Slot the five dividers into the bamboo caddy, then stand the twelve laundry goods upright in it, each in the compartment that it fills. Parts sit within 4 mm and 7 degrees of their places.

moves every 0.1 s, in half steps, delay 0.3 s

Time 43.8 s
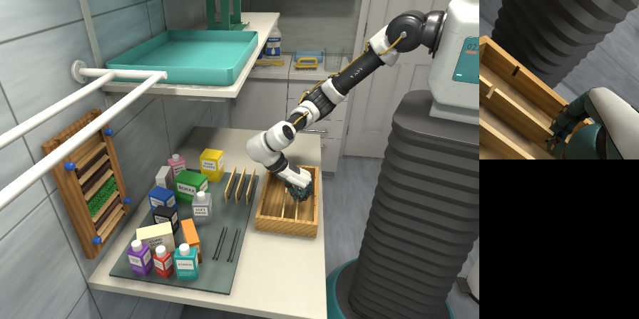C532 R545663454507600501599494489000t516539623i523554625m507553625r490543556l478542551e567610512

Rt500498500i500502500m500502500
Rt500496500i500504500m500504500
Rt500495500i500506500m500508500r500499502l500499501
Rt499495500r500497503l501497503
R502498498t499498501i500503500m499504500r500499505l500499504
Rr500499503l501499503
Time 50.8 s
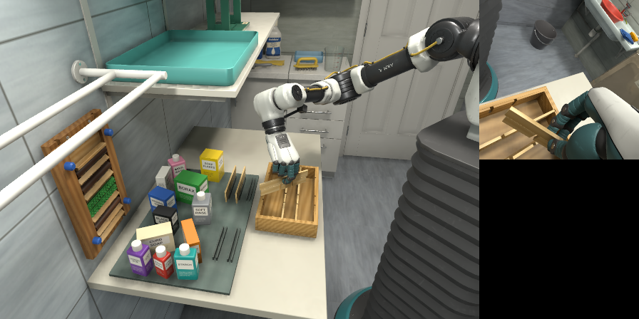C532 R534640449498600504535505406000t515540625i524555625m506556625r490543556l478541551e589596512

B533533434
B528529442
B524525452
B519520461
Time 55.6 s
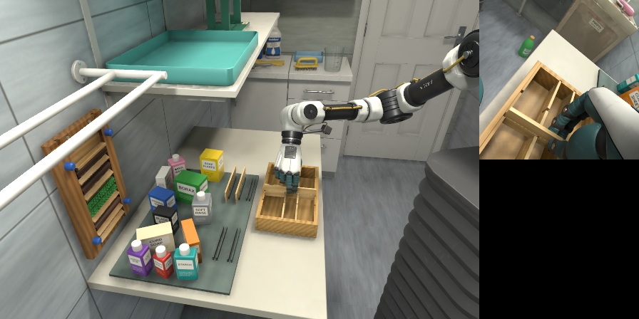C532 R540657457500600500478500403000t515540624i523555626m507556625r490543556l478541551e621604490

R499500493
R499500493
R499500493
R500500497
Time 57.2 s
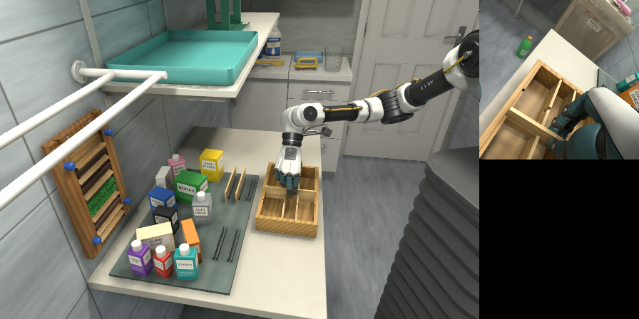C532 R540658457500600498477498403000t515540624i523555626m507556625r490543556l478541551e622604490

R500498500t505530486
R500498497i495482492r500500499
R500498497
R499498499m496486493
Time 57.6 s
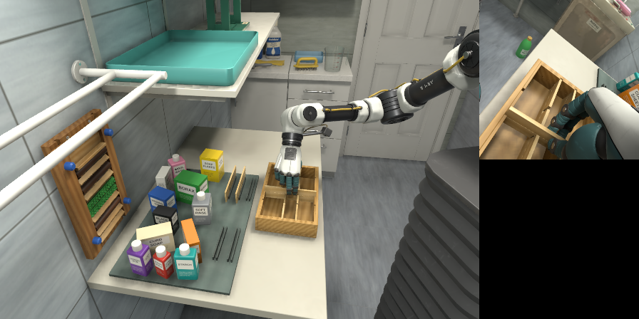C532 R540658457500600498477498403000t516541624i525555626m508556625r490543557l478541551e621604490

R501498499
R503498497
hold
R499500499
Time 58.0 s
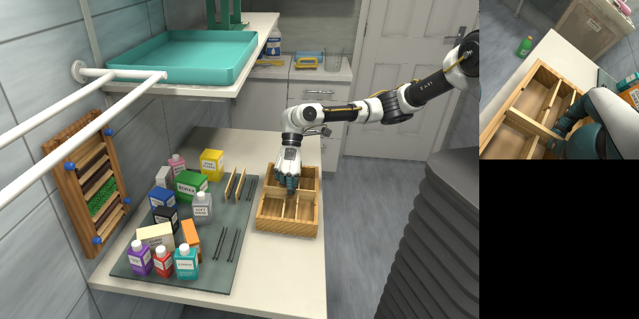C532 R540658457500600498477498403000t515541624i519555625m508555625r490543556l478541551e621604490

hold
hold
hold
R500504500t504526488i502485493m498488494
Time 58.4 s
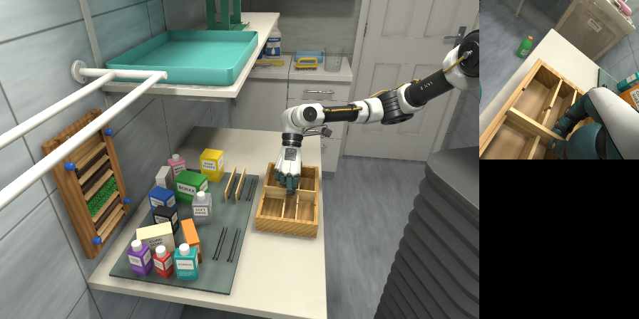C532 R540659457500600498477498403000t515541624i518555625m507555625r490543556l478541551e621604490

R501512499t503523490i502487494m498490495
R501520499t503521491i501488495m499490495
R503520497t502519492i499489496m500491496
R501516499t502518493i499490496
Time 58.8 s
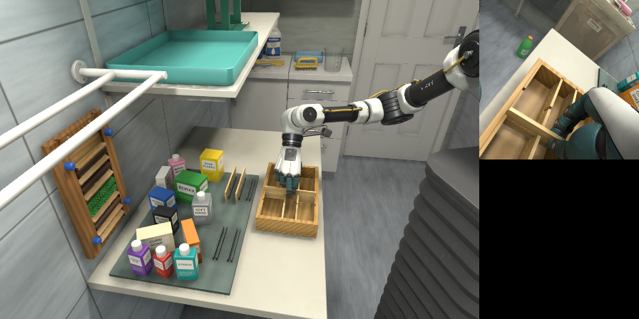C532 R540659457500600498477498403000t515541624i521555625m506555625r490543556l478541551e621605489

R501510499
Rt501517494
Ri499491497m499492496
Rt501516494
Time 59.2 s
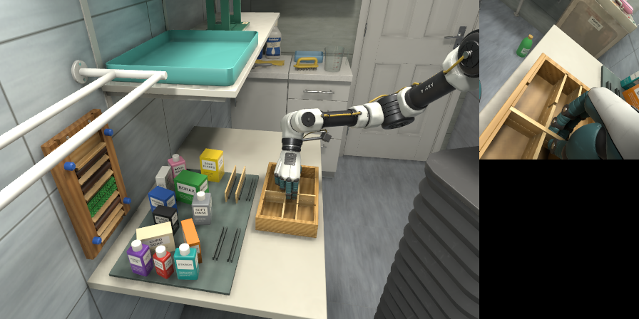C532 R540663457500600498477498403000t515541624i523555626m506556626r490543556l478541551e622607487

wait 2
Rt501508497i499496498m500496498
Rt500500501i499500500m500499500
Rt500498500i500502500m500502500
Rt500496500i500504500m500504500
Rt500493499i500506500m500507500r500499502l500499502
Ri500506499m500507499r500497503l500499504
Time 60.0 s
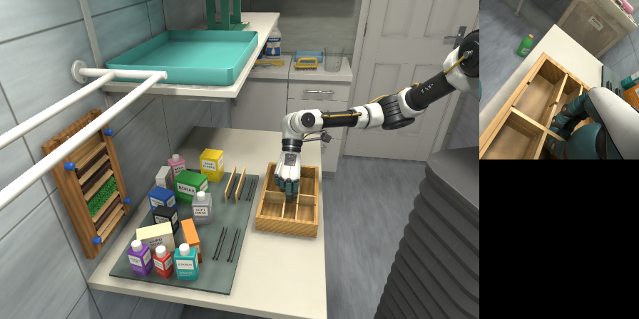C532 R540663457500600498477498403001t515540625i525555626m506556626r490543556l478541551e622607487

Rt500496500i499503500m500504500r500498506l500499503
Rm500501500r500499504l501499505
R500484497i500499500m500499500
R500462497t500501500m500499500r500500502l501499504
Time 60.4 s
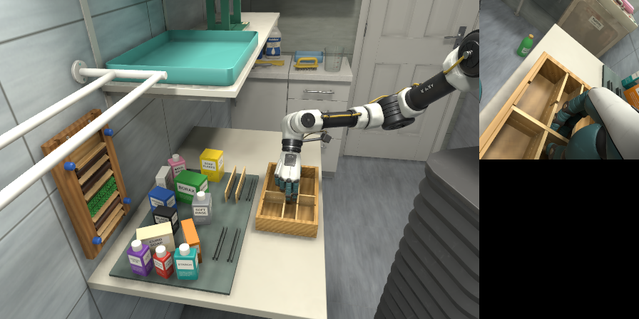C532 R540664457500600498477499403013t515533625i524561626m506562625r490541558l478541553e622607487

R494440500500504500500t501500500r500500502l500500502
R484432503500512500500m500499500r500500502l500500502
R464444508500526503500t500499500r500500502
R441470515501542504500r500500502
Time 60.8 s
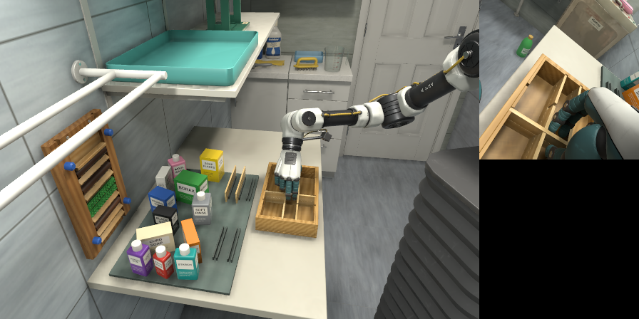C532 R540661457500600498477499403015t515532625i524561625m506563625r490540562l479539558e622606488

R419492521501558504500
R406502527501572504500
R402504531503578503500
R405500534503580500500
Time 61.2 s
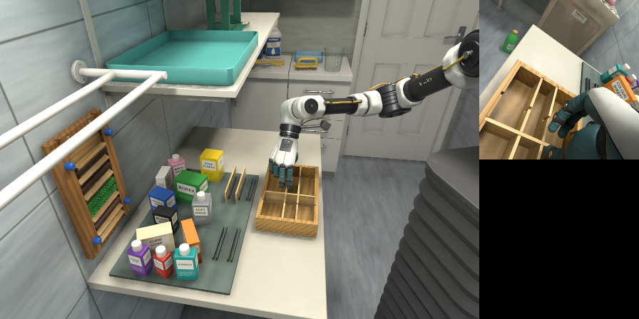C532 R534651459498600499462498407015t515532625i524561625m506562625r490540565l479539560e620600493

R409496536501580499500
R413494535500580500500
R416492535500580503500
R423490534498580504500
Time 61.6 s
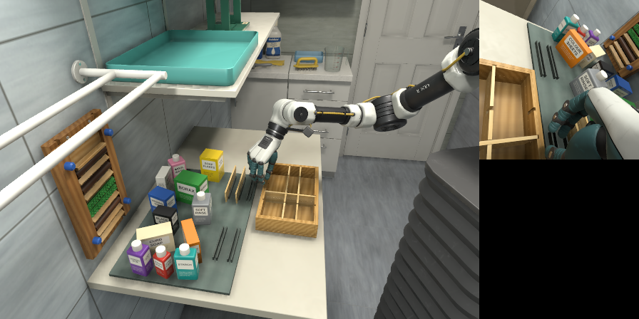C532 R516652465498600501423499436015t515531625i524561625m506562625r490540565l479539560e614608483

R432490531498574504500
R446496527500564503500
R463508519501546501500
R479524513501530501500
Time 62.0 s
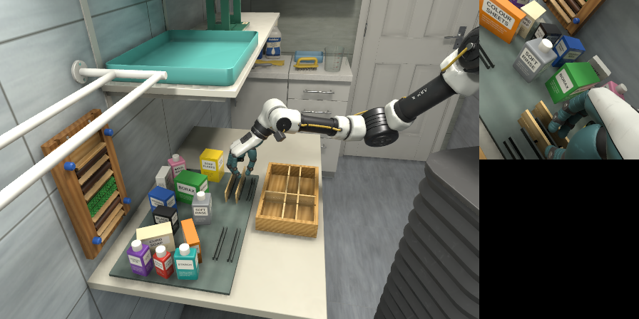C532 R500651472498600500401498483015t515531625i524561625m506562625r490540565l479539560e604613470

R491528505501516501500
hold
R501502499
hold
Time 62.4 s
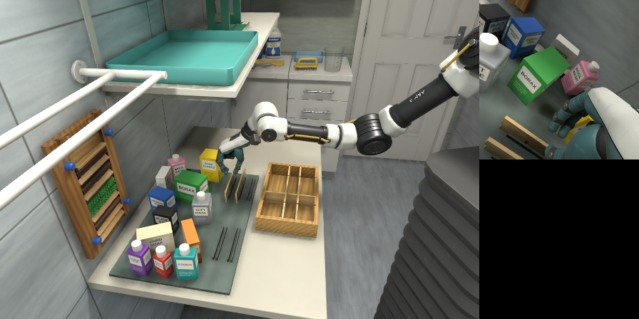C532 R491653477497600500401497516015t515531625i524561625m506562625r490540565l479539560e596613461

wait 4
R503494497
hold
hold
hold
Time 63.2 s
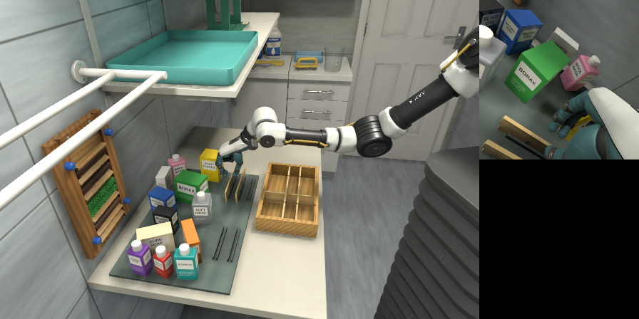C532 R491655477496600501402496519015t515531625i524561625m506562625r490540565l479539560e596614460

R503508500
R504520502
R503532500
R501532499t500506499i500495500m500495500
R501524499
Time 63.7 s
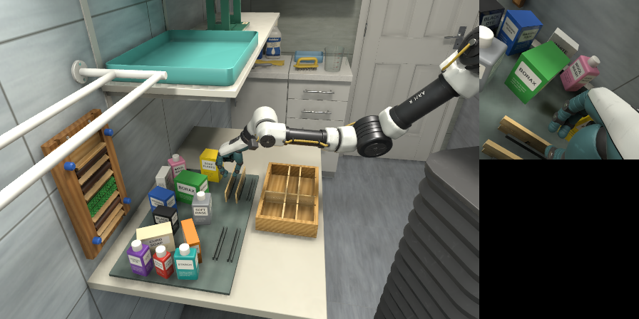C532 R491656477496600501402496519015t515531625i524561625m506562625r490540565l479539560e596614460

R501512499t500506500i499495500m500495500
R501502499t500504500i499495500m500495500
Rt500503500i500495500m500495500
Rt500500499i500499500m500495500
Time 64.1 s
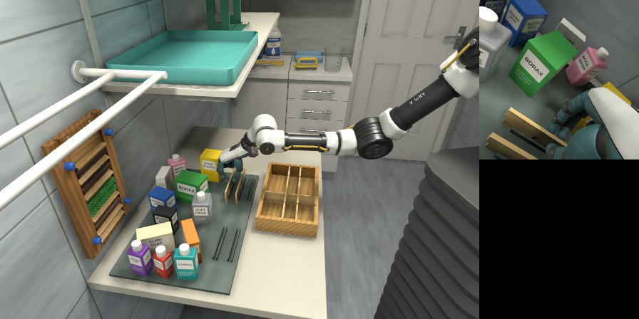C532 R491662477497600501402497519008t515535624i524558625m506559625r490540565l479539560e596615459

Rt501504499i500498499m500499499
Rt501511497i499496498m500498498r500500498l500500498
R503488497t502516495i498494498m499496497r500500497
R503474497m499494497l501500497
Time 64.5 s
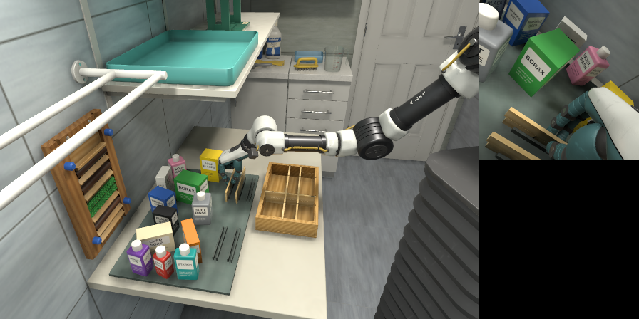C532 R491663477496600501402496519003t515537625i524554626m506554626r490540565l479539560e596615458

R504450496503496500500t501514495i498492497m499493497r500500497
R507426493501488501500r500500497l501501497
R516418485500474500500
R527428476500456500500r500500497l500500498
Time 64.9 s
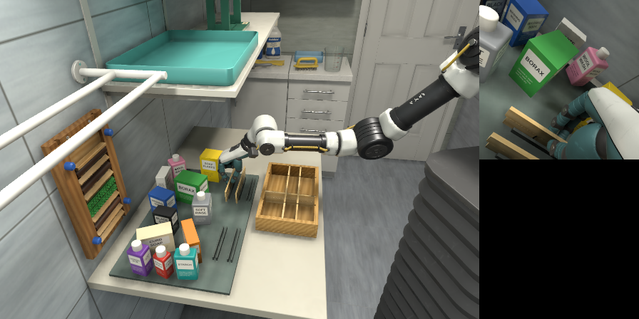C532 R491661477496600501402496519001t515539624i523555626m506555625r490540563l479539558e596615459

R542448463500440500500l500500498
R552462451500428500500r500501497l500500498
R566476441499422499500
R575486433499420499500l500501498
